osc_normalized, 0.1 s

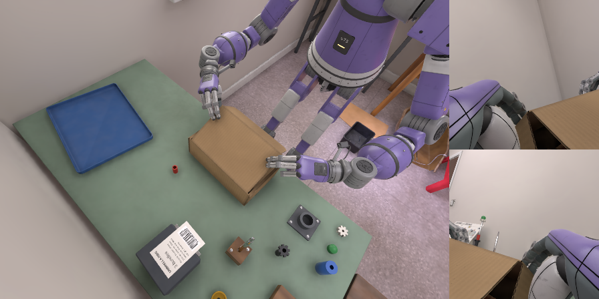R 451 -144 129, 32 70 -64, 68 30 67, 55, tips 15 12 124, 24 81 126, 6 82 125, -10 40 66. L 453 103 129, 30 -71 -63, -68 30 -67, 54, tips 15 -12 125, 23 -80 126, 7 -82 126, -10 -40 66. Base. Camera 818 166 686, -44 -30 -85, -70 71 11

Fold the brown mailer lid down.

[0.004, -0.005, 0.011, 0.000, 0.000, 0.000, -0.18, -0.004, -0.013, 0.005, 0.002, 0.022, 0.001, 0.000, 0.013, 0.000, 0.000, 0.000, 0.000, 0.003, 0.007, 0.006, 0.000, 0.000, 0.000, -0.18, 0.000, 0.014, 0.005, 0.003, -0.028, 0.003, 0.000, -0.018, 0.001, 0.000, 0.000, 0.000, 0.000, 0.000, 0.000]
